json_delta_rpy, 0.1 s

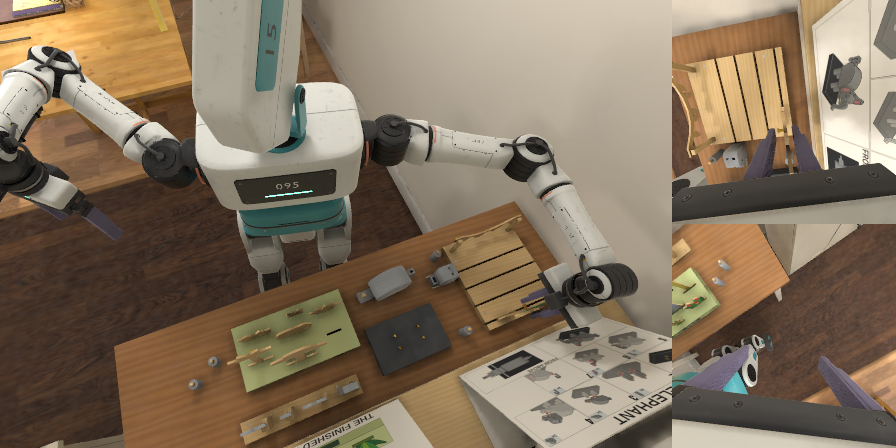R 130 -440 320, 0 0 -100, -48 -88 0, 128. L 426 568 142, -5 -2 -100, 98 21 -5, 30. Base. Camera 543 21 1008, -44 9 -90, 16 99 3

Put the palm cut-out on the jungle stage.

{"left": {"grip": 0.00}}
